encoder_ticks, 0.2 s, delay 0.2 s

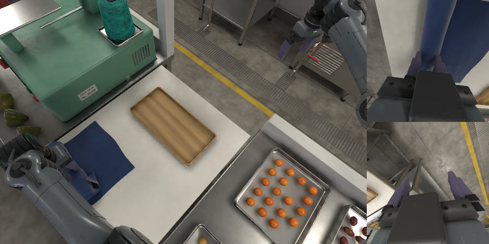R joints 22 6 16 77 -2 -99 -15, 538 -395 192, 0 0 -100, 0 -100 0, 94. L joints 10 9 34 68 -10 -81 0, 418 507 57, 0 0 -100, 41 -91 0, 33. Torso joints 652. Base. Camera 163 220 714, 40 -19 -90, -36 -93 4
2293,2118,2231,2924,2021,918,1880,94,2160,2149,2432,2824,1931,1127,2045,33,652,0,0,2048

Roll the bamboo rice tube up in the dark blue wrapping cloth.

2293,2118,2232,2925,2020,917,1879,94,2157,2124,2364,2849,1965,1117,2084,33,652,0,0,2048
